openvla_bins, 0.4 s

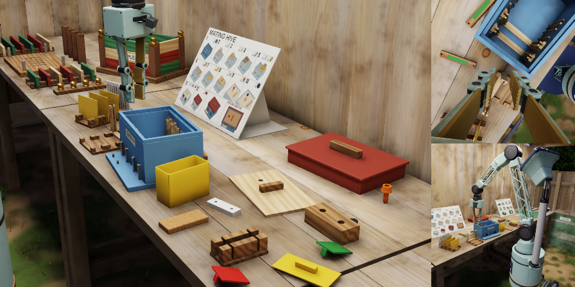R -229 -144 1632, 1 93 36, -61 29 -73, 30. Base. Camera 634, 0 -93 -37

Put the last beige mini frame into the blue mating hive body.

108 128 143 127 179 149 44 128 128 128
